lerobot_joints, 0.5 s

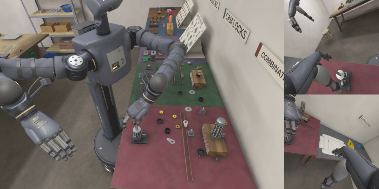R joints 64 124 -52 118 114 -60 -6, 330 -500 273, 0 0 -100, 100 9 0, 96, tips 15 -12 123, 21 106 124, 4 106 125, -13 107 122, -28 104 102. L joints 90 -4 -88 76 114 -63 -34, 405 -203 152, -10 3 -99, 35 94 0, 96, tips 15 12 123, 24 -104 125, 6 -106 125, -10 -41 66, -22 -39 60. Torso joints 685. Camera 759 -568 753, -48 58 -66, 79 60 -5
{"right_j1.pos": 63.8, "right_j2.pos": 124.3, "right_j3.pos": -51.5, "right_j4.pos": 118.3, "right_j5.pos": 114.2, "right_j6.pos": -60.0, "right_j7.pos": -6.1, "right_grip.pos": 100, "right_thumb_x.pos": 15.0, "right_thumb_y.pos": -12.1, "right_thumb_z.pos": 123.1, "right_index_x.pos": 21.1, "right_index_y.pos": 105.7, "right_index_z.pos": 124.2, "right_middle_x.pos": 4.0, "right_middle_y.pos": 106.3, "right_middle_z.pos": 125.3, "right_ring_x.pos": -12.5, "right_ring_y.pos": 106.7, "right_ring_z.pos": 121.6, "right_little_x.pos": -28.2, "right_little_y.pos": 104.4, "right_little_z.pos": 102.2, "left_j1.pos": 89.8, "left_j2.pos": -3.5, "left_j3.pos": -88.2, "left_j4.pos": 76.1, "left_j5.pos": 114.5, "left_j6.pos": -63.0, "left_j7.pos": -34.4, "left_grip.pos": 100, "left_thumb_x.pos": 15.0, "left_thumb_y.pos": 11.9, "left_thumb_z.pos": 123.0, "left_index_x.pos": 23.5, "left_index_y.pos": -103.9, "left_index_z.pos": 124.8, "left_middle_x.pos": 6.1, "left_middle_y.pos": -105.7, "left_middle_z.pos": 125.2, "left_ring_x.pos": -9.8, "left_ring_y.pos": -40.5, "left_ring_z.pos": 65.8, "left_little_x.pos": -21.5, "left_little_y.pos": -39.4, "left_little_z.pos": 59.6, "t1.pos": 685.5}

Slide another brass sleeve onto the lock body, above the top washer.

{"right_j1.pos": 63.7, "right_j2.pos": 124.3, "right_j3.pos": -51.2, "right_j4.pos": 118.1, "right_j5.pos": 114.3, "right_j6.pos": -60.3, "right_j7.pos": -6.0, "right_grip.pos": 100, "right_thumb_x.pos": 14.9, "right_thumb_y.pos": -12.0, "right_thumb_z.pos": 123.1, "right_index_x.pos": 21.1, "right_index_y.pos": 105.6, "right_index_z.pos": 124.3, "right_middle_x.pos": 3.9, "right_middle_y.pos": 106.3, "right_middle_z.pos": 125.3, "right_ring_x.pos": -12.6, "right_ring_y.pos": 106.7, "right_ring_z.pos": 121.6, "right_little_x.pos": -28.2, "right_little_y.pos": 104.3, "right_little_z.pos": 102.2, "left_j1.pos": 94.2, "left_j2.pos": 11.7, "left_j3.pos": -90.7, "left_j4.pos": 93.7, "left_j5.pos": 111.4, "left_j6.pos": -56.5, "left_j7.pos": -20.6, "left_grip.pos": 64, "left_thumb_x.pos": 15.1, "left_thumb_y.pos": -5.0, "left_thumb_z.pos": 124.2, "left_index_x.pos": 23.5, "left_index_y.pos": -78.5, "left_index_z.pos": 125.4, "left_middle_x.pos": 6.1, "left_middle_y.pos": -81.0, "left_middle_z.pos": 125.3, "left_ring_x.pos": -9.8, "left_ring_y.pos": -40.6, "left_ring_z.pos": 65.6, "left_little_x.pos": -21.4, "left_little_y.pos": -38.8, "left_little_z.pos": 58.8, "t1.pos": 683.9}
